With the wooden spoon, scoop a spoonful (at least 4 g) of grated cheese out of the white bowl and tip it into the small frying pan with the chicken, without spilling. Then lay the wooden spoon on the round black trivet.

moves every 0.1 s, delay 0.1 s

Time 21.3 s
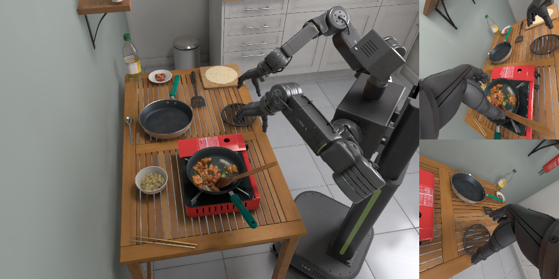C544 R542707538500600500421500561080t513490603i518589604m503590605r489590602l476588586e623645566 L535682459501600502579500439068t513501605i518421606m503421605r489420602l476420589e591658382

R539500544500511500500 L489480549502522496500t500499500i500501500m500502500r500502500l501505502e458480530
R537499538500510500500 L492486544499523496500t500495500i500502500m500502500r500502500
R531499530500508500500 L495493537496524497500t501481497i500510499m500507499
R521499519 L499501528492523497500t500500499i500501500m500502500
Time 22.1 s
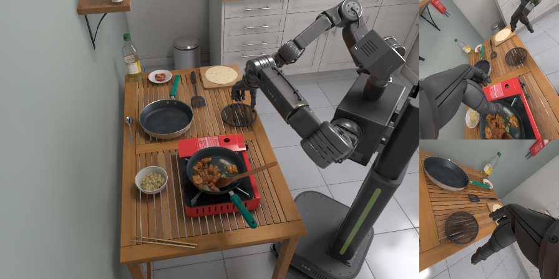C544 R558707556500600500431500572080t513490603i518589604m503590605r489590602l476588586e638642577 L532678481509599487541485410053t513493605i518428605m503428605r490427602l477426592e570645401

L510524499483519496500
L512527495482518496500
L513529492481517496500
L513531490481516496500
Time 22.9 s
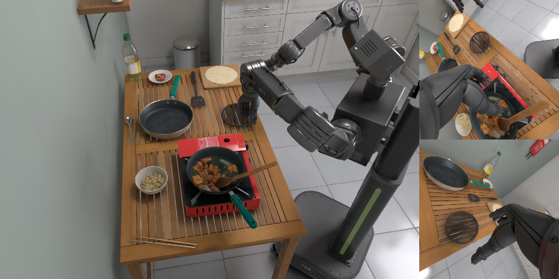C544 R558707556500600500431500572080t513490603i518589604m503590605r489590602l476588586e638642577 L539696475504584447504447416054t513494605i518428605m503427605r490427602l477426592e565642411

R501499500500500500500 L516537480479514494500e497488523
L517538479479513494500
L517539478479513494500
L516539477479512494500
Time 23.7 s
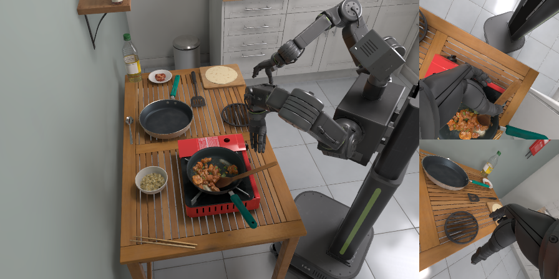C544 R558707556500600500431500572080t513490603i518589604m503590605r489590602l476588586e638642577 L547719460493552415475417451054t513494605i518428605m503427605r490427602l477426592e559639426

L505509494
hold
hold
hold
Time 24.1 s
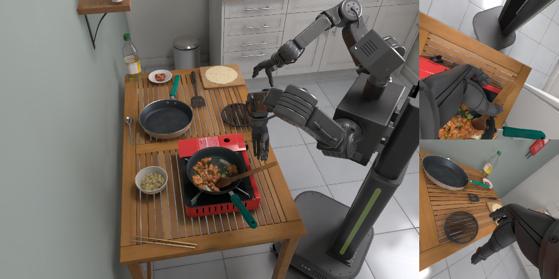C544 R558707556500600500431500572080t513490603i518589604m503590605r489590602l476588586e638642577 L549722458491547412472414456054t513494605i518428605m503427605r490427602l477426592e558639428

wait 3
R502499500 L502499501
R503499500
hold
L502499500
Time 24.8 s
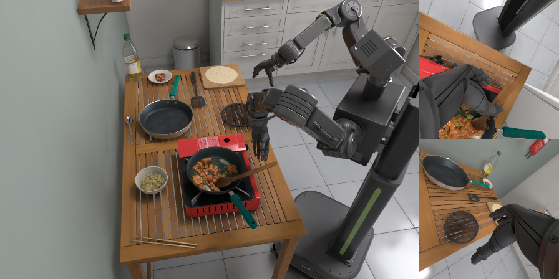C544 R559707556500600500431500572080t513490603i518589604m503590605r489590602l476588586e638642577 L549722458491548413472414456054t513494605i518428605m503427605r490427602l477426592e558639428

hold
hold
L500502495501500500500t500498500i500503500m500503500r500503500l500504500
L500505489t500496500i500505500m500505500r500505500l500505500
L499509482502500500500m500505500r500505500l500505500
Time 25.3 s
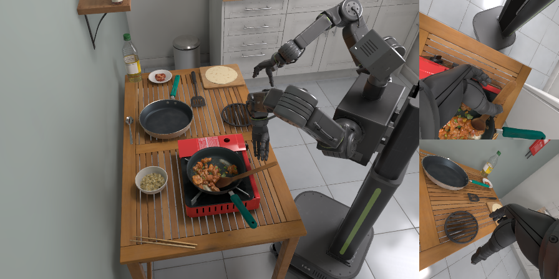C544 R559707556500600500431500572080t513490603i518589604m503590605r489590602l476588586e638642577 L548723457491548413472415456050t513493605i518430605m503430605r490429602l477429592e558640427

L499511478t500496500i500505500m500505500r500505500l500505500
L499511478t500496500i500505500m500505500r500505500l500505500
L500510481t500496500i500505500m500505500r500505500l500505500
L501506488t500496500i500505500m500505500r500505500l500505500
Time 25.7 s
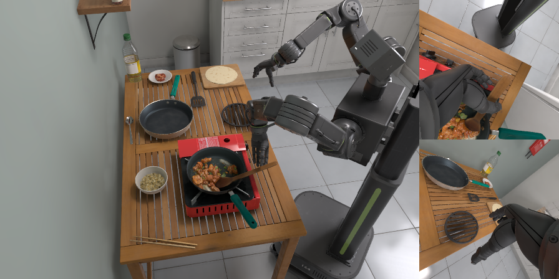C544 R559707555500600500431500572080t513490603i518589604m503590605r489590602l476588586e638642577 L548726451491549414472415455040t513488605i518436605m503436605r490436602l477435592e558642420

L501503494500500501500t500496500i500505500m500505500r500505500l500505500
Lt500496500i500505500m500505500r500505500l500505500
Lt500495500i500505500m500505500r500505500l500505500
Lt500495500i500506500m500505500r500505500l500505500
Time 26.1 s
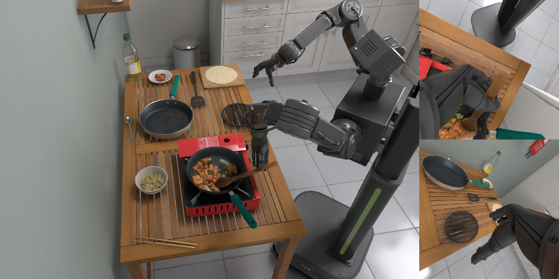C544 R559707556500600500431500572080t513490603i518589604m503590605r489590602l476588586e638642577 L548727449491549414473415454029t513484605i518442605m504442605r490441602l477441592e558643419

Lt500495500i500506500m500505500r500505500l500505500
Lt500494500i500506500m500505500r500505500l500505500
Lt500494500i500506500m500505500r500505500l500505500
Lt500494500i500506500m500505500r500505500l500505500
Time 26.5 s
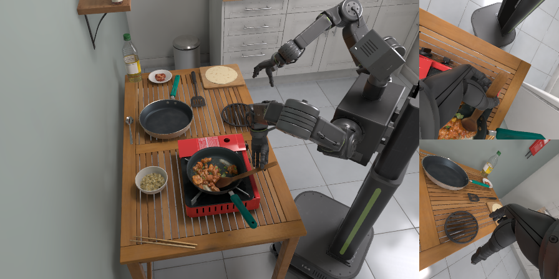C544 R559707556500600500431500572080t513490603i518589604m503590605r489590602l476588586e638642577 L548727449491549414473415454018t513478605i518448606m504447605r490447602l477446592e558643419

Lt500494500i500506500m500505500r500505500l500505500
Lt499494500i500506500m500505500r500505500l500505500
Lt499494500i500506500m500505500r500505500l500505500
Lm500506500r500506500l500505500
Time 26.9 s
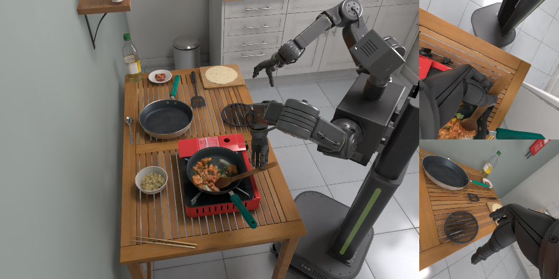C544 R559707556500600500431500572080t513490603i518589604m503590605r489590602l476588586e638642577 L548727449491549414473415454006t513472605i518455606m504453606r490452602l477452592e558643419

Lt501491497i500506498m500502499r500508500l500506500
Lt503473487i499513493m500506496r500507498
Lt506459474i498520489m501508494r501505497
Lt507457470i498523486m501510494r501506497
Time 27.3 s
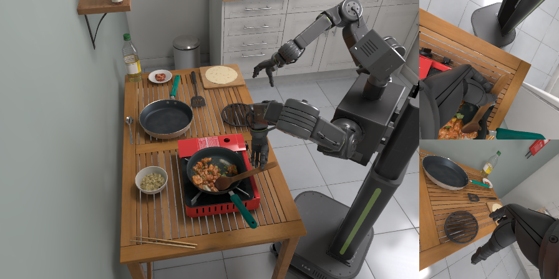C544 R559707556500600500431500572080t513490603i518589604m503590605r489590602l476588586e638642577 L548727449491549414473415454000t513469605i517457606m503456604r489459603l476458592e558643419

L501498500t507460472i499526485m501511494r501505498l500501500
L499492499t506461473i498527484r501504498e504496500
L497484499r501504498e509494498
L494475498e515488498
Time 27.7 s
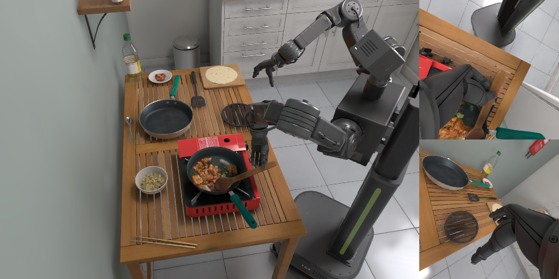C544 R559707556500600500431500572080t513490603i518589604m503590605r489590602l476588586e638641577 L547726449491549414473415454000t514467604i518456606m501457604r490461601l476460592e559642418

L493470498t505462473i497528483r501502499e518487499
L493470497e518484502
L495475498e517485504
L497483499e511489505
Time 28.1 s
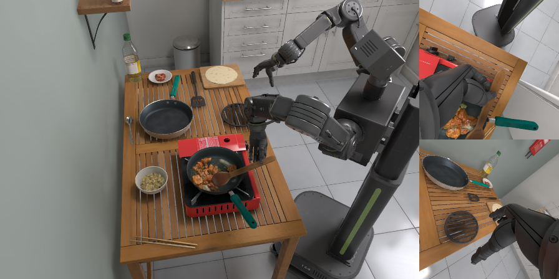C544 R559707556500600500431500572080t513490603i518589604m503590605r489590602l476588586e638642577 L545718448491550414473415454000t514467603i518456606m501457604r490461601l476460592e564639418

Le506494505
Lt504462474m503511493r500501500
hold
hold
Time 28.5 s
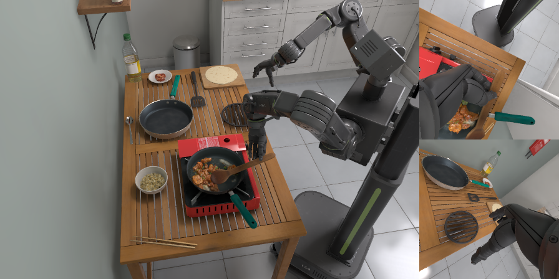C544 R559707556500600500431500572080t513490603i518589604m503590605r489590602l476588586e638642577 L544715448491549414473415454000t514467604i518456606m503456604r490460601l476460592e567636418

hold
R501494500e500494500 L502494500e499495501
R501486501e500486500 L502486500e499487501
R501477500e500478500 L501478500e499478501
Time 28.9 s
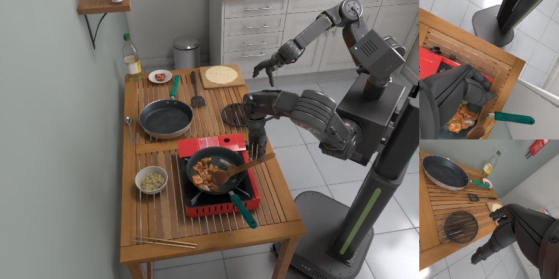C544 R559705556500600500431500572080t513490603i518589604m503590605r489590602l476588586e638640577 L544713448491549414473415455000t514467604i518456606m504456605r490460602l476460592e567635418

R502474500e499474500 L501474500e499474501
R502477500e499477500 L501476500e498476501
R502485500 Lt503462474r500503499e498484501
hold
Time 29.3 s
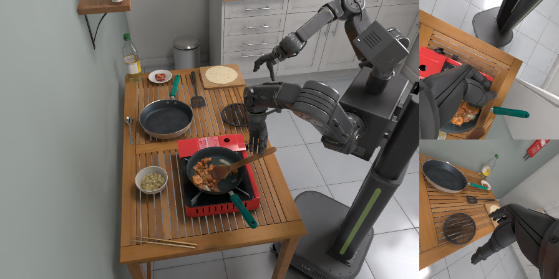C544 R559698556500600500431500572080t513490603i518589604m503590605r489590602l476588586e638633577 L544706448491549414473415454000t514467604i518456606m504456605r490460602l476460592e567628419

hold
hold
hold
L495500500500502501500
L485503500501506502500
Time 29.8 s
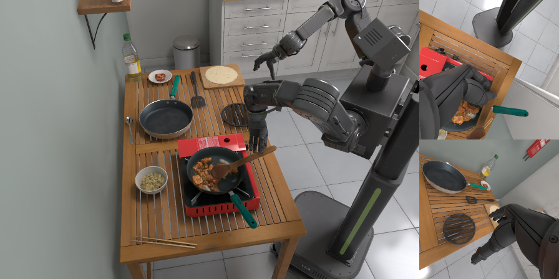C544 R559697556500600500431500572080t513490603i518589604m503590605r489590602l476588586e638632577 L544706448491549414473415454000t514467604i518456606m504456605r489460602l476460592e567627419

L469507500502512503500
L456511500502517504500t502463475i497529483r501504498
L446513499502521505500
L441514498501523506500e481513506
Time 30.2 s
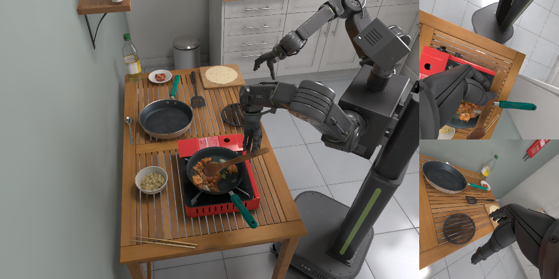C544 R559697556500600500431500572080t513490603i518589604m503590605r489590602l476588586e638632577 L533708448479551416470415456000t514467604i518456606m504456604r489460602l476460592e562630419

L440514496500525507500
L441513495498525507500
L442512494497526506500
L444511492495526506500
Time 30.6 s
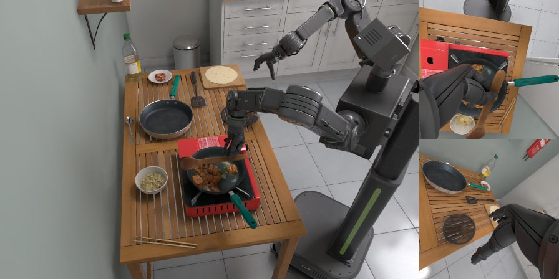C544 R559697556500600500431500572080t513490603i518589604m503590605r489590602l476588586e638632576 L514713448455549425465413465000t514467604i518456606m504456604r489461602l476460592e556635421

L446510491494525505500
L448509490493525505500
L450507489492525504500
L452506488491525504500
